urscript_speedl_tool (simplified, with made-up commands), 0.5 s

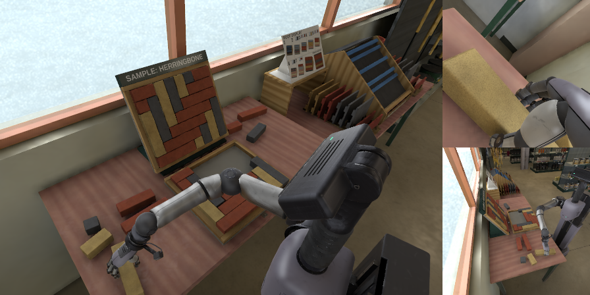R -260 890 383, 0 100 0, -85 0 -53, 51, tips 13 8 105, 18 71 106, 3 71 105, -11 72 102. Base. Camera 1720, 4 66 75, 100 -6 0

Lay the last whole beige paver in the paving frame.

speedl(in_tool([0.000, 0.000, 0.000, 0.00, 0.00, 0.00]), a=5)
rq_move(164)
set_thumb([0.004, 0.060, -0.016])
set_index([0.000, -0.035, -0.006])
set_middle([0.000, -0.016, -0.003])
set_ring([0.000, -0.010, -0.002])
set_base([0.000, 0.000, 0.000])
